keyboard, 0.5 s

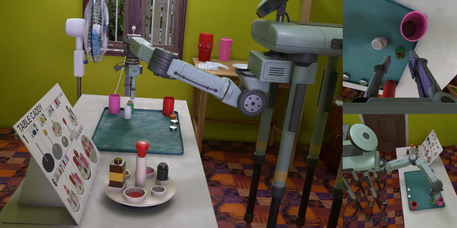R -155 498 1767, 0 100 0, -37 0 93, 45. Base. Camera 1401, 2 31 95, 100 -7 0

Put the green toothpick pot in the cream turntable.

> a1 f39 q1
